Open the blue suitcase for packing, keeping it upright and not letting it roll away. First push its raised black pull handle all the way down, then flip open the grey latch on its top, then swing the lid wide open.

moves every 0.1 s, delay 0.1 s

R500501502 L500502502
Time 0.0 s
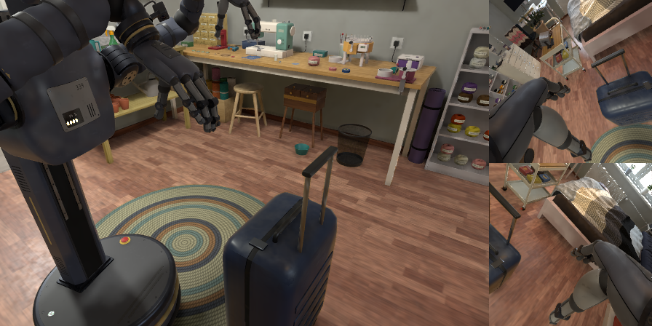C529 R474549379500600500592500461096t515488623i521606624m504606625r487607622l472604602e405529335 L496527489501600500407501538096t515512623i521394624m504394625r487393622l472396602e451527564

Lm500502500
R501501501 Li498500500m500519499r500511501l500502501
Li496500500m500544485r500542494l502524507
Li495500500m501556462r502564467l506554496
Lm502543456r503553448l507562468
Li498500500m502519467r502525453l504539454
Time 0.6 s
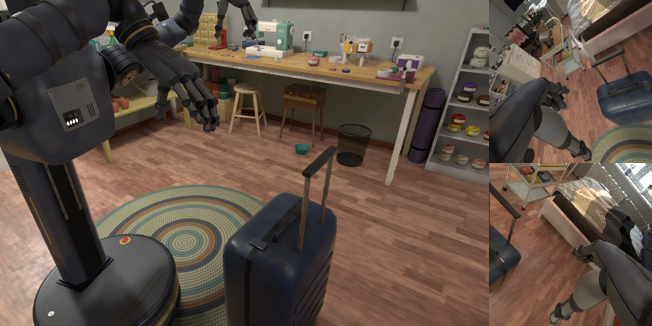C529 R474549379500600500592500461096t515488623i521606624m504606625r487607622l472604602e405529335 L496527489501600500407501538081t515512623i518394624m504437611r488435615l474421609e451527565

Lm501505486r501504475l502513464
L501501501m501501493
Lm500500496r500499497
L508507494499496500500r500500498l501500498
L518517482497488499500
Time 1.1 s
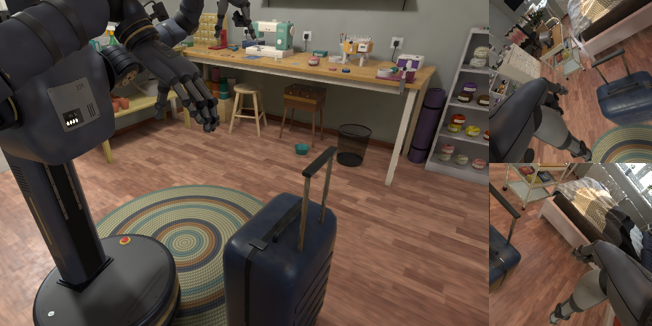C529 R474549379500600500592500461096t515488623i521606624m504606625r487607622l472604602e405529335 L496527489501600500407501538072t515512623i516395624m506457576r490460568l479461563e451527565

L525524473497484499500m500500499l500500498
L527525471496483499500l500500498
L526525472496483499500
L526525473496482499500e521479463
L526525472496482499500l500500499
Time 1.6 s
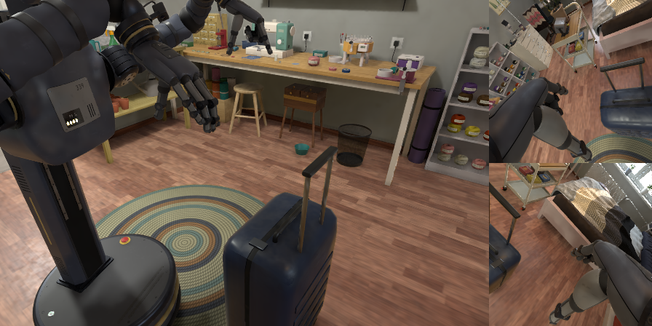C529 R474549379500600500592500461096t515488623i521606624m504606625r487607622l472604602e405529335 L508537475503600495401503512072t515512623i516395624m506456574r490460566l479461561e459523556

L526524472496483498500
L526525472496483498500
L526525472496482499500
L525525472496482499500
L525525472496483499500e519491446
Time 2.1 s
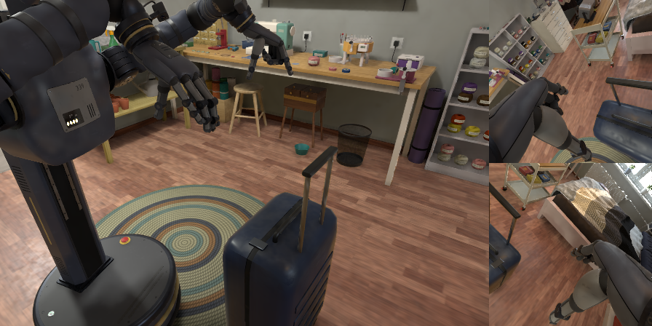C529 R474549379500600500592500461096t515488623i521606624m504606625r487607622l472604602e405530335 L522550459507599490402505478072t515512623i516394624m506456574r490460566l478461560e469520539

L525525472496483499500e517493444
L526524472496483498500
L526524472496483498500
L525525472496483499500
L525525472496482499500
